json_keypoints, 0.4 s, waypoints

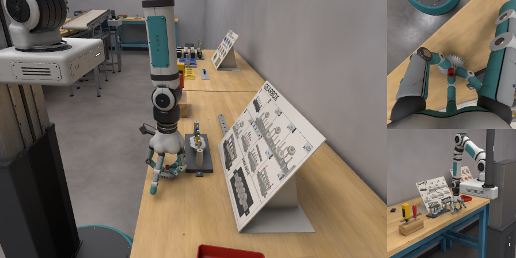R 421 -96 874, 0 0 -100, 100 3 0, 16, tips 0 -16 132, 107 -35 134, 10 13 132, -9 13 132, -107 -35 134. Base. Camera 481 -791 1372, 2 90 -44, 100 -1 3
{"arm": {"points": [420.7, -95.9, 994.0, 402.7, -96.7, 874.0, 438.5, -95.8, 874.0], "thumb": [0.0, -15.9, 132.2], "index": [107.0, -34.9, 134.3], "middle": [9.7, 12.7, 132.4], "ring": [-9.3, 12.9, 132.2], "little": [-107.0, -34.7, 134.3]}, "base": [0.0, 0.0, 0.000]}

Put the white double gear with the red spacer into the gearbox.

{"arm": {"points": [438.0, -81.9, 1056.1, 427.0, -82.4, 936.2, 447.5, -81.1, 936.0], "thumb": [0.0, -12.9, 130.4], "index": [101.1, -33.1, 138.9], "middle": [8.2, 10.5, 130.8], "ring": [-8.0, 10.7, 130.7], "little": [-105.1, -34.3, 136.3]}}
